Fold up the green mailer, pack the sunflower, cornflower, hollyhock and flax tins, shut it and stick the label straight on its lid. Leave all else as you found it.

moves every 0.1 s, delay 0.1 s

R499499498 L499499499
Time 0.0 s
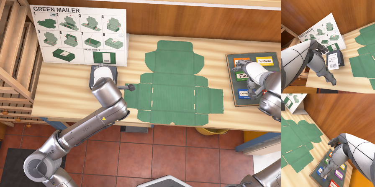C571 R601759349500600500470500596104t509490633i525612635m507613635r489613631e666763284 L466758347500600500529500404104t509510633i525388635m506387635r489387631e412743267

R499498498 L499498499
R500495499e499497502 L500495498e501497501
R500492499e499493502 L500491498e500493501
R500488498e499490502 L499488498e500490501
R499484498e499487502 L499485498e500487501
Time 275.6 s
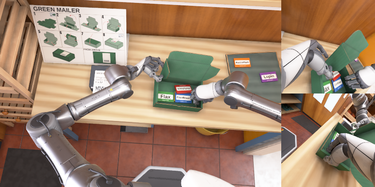C571 R565801340500600500400500503003t516538634i522558634m506557634r489557630e655734286 L523780369587543475483480404019t516475622i517426624m507453580r489457571e412738295

Rt503536483 L507499501t500501500i501505500
Rt502536483i497486494 L506499501t500502500i501505500
Rt502535483m499490495 Li500505500
Rt502535483 Lt500498500i500501499
Rt502536483 Lt500493499i500503498m500500499r500500499
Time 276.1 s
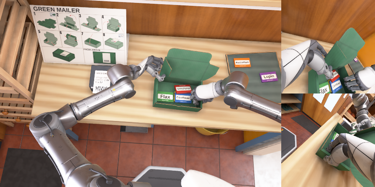C571 R565801340500600500400500503003t517538634i524558635m506558634r489557630e655734286 L526779370587543476483480404017t515476622i518432624m507453580r489457571e414740295

Rt502536483 L500499499499500500500i501504498m500500498r500500498
Rt502536483 L500499499m500500497
Rt502536483 Lt500495499i501505498r500500498
Rt502536483 Lt500495499i501506498m500500498
Rt502535483 Lt500494499i501507498m500500498r500499498
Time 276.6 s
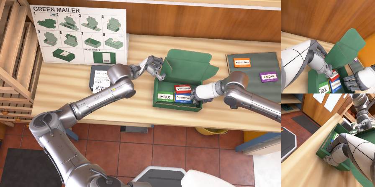C571 R565801340500600500400500503003t517538634i524559635m505558635r489557630e655734286 L526779369587543475483479404012t516471621i519433623m507453577r489457569e414740296

Rt502535483 Lt500494499i501507498
Rt501535483 Lt500493499i501508498r500499498
Rt501536483 Lt500492498i501508497m500500499
Rt501536483 Lt500491498i501509497m500500499
Rt501535483 Lt500491498i501509496m500500499r500500499
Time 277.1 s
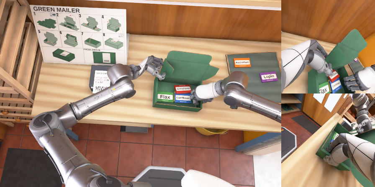C571 R565801340500600500400500503003t517538634i524558635m505558635r489558630e655734286 L526779369587543475483479404005t517466621i519438623m507453575r489455566e414740296

Rt501535483 Lt500491498i502510496m500500499
Rt501535483 L500499500t500491498i502510496m500500499r500500499
Rt501535483 Lt500490497i502510496m500500499r500500499
R500501499500500500500t501535483 Lt500489497i502510496m500499497r500499498
Rt501535483 Lt500492498i501507498m500500497r500499497
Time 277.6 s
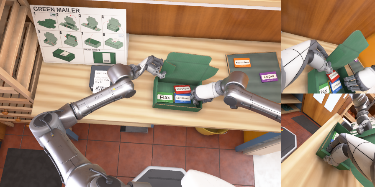C571 R565801340500600500400500503003t517538634i524558635m505558635r488558630e655734286 L526780370587543475483479404000t518461621i520443621m507453573r489455565e414740296

Rt500535483 Lt500492497i501508497m500500497
Rt500535483 Lt500490496i501510495m500499497r500499497
Rt500535483 L499500498t500492497i501508496m500499498
Rt500535483 L497504498500500497500t500492497
Rt500535483 L494508499500500495500t500490496i501509495m500500499
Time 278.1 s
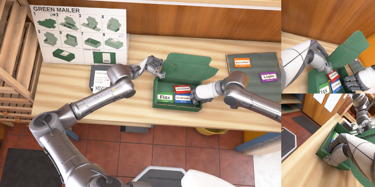C571 R565801340500600500400500503003t517538634i524559635m505558635r488558630e655734286 L525780370587543475483479404000t518460621i521444622m507452568r489454561e414740296

Rt500535483 L493510499500500494500t500492497i501508496
Rt500535483m501489494r500498499 L493510499500500494500t500490496i501509495e499493505
Rt499534483 L493510499500500495500t500490496e501500502
Rt499534484m500488494r500497499 L494508499500500495500t500488495i502511494e503505499
Rt499533484i498484493 Lt500485494i503514493e503505499
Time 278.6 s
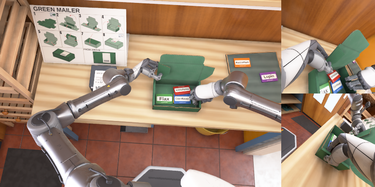C571 R564801340500600500400500503003t517540633i524560635m507559635r488559631e655735286 L522786370591533475481481404000t518461622i520444622m507452567r489454561e413737296

Rt499533484m498487493 L499500499500500499500t501483493i503516491
Rt499533484 Lt501480491i503518489
Rt499533484r500496498 Lt501478489i504519487
Rt498533484 Lt501484493i503514491
Rt498532484 Lt500495498i501504498
Rt498532484 Lt500501500i499500500
Rt498532484 Li500499500
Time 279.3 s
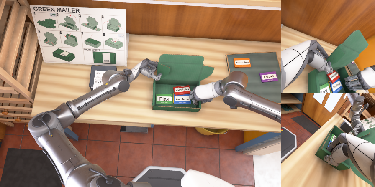C571 R564801340500600500400500503003t517540633i523560635m505559635r488559631e655735286 L521786370592530476481481404000t518461622i520444623m507452567r489454561e413739296

Rt498532485 Lt500501500i500499500
Rt498532485 Lt500500499i500499499
Rt498532485 Lt500502499i500498499
Rt497532485 Lt499506499i499491499m500501504r500501503
Rt497532485 Lt498511500i498486499m500502507r500501506
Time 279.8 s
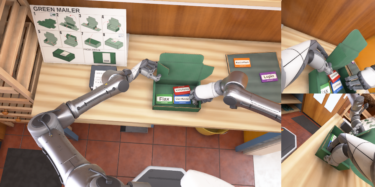C571 R564801340500600500400500503003t517540633i523560635m505559635r488559630e655735286 L521786370592531475480481404002t517465622i519440623m507452567r489454561e413739295

Rt497532485 Lt497515500i497482499m500502508r500501506
Rt497532485 Lt497515500i498487500m500500507r500501506
Rt497532484 Lt498515501i499491501m500499506r500502505
Rt497532484 Lt498511501
Rt496532485 Lt500503502r500501502
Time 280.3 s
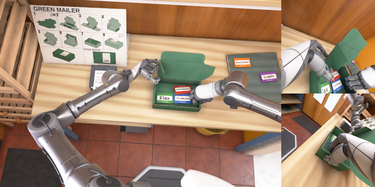C571 R564801340500600500400500503003t517540633i523560635m505559635r488559630e655735286 L521786370592531475480481404031t514484622i517420623m507453578r489456569e413739295

Rt496532485m500487493 Lt501496501r500500501
Rt496532485 L500498499t501494501
Rt496532485 L500497499500501502500t501494500
Rt496532485 L498495499501501504500t501496500e497484510
Rt496532485 L496493498501502506500t501497500
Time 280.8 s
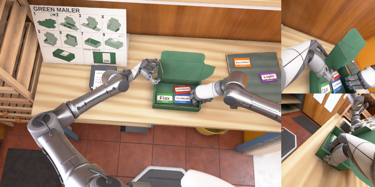C571 R564801340500600500400500503003t517540633i523560635m505559635r488559630e655735286 L521786370591532475480481404032t514483624i517418623m507453580r489457571e412736297

Rt496532485 L494491498501502508500
Rt495532485 L493490498501502507500
Rt495532485 L490488500501502505500e494481505
Rt495532485r501498499 L487488500501501504500
Rt495532485 L486487501501501503500t500499499
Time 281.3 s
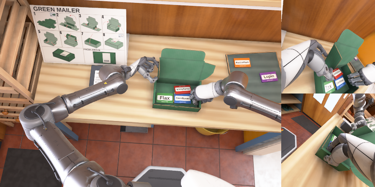C571 R564801340500600500400500503003t517540633i523560635m505559635r488558630e655735286 L517782370587542473479481404030t514482624i517418623m507453580r489457571e409726300

Rt495532485 L486489499501503502500t500500499
Rt495532485 L487490495504507503500t500500498
Rt494532485 L489493489507512506500t500499499
Rt494532485 L490496484510516509500
Rt494532485 L491499481512519510500
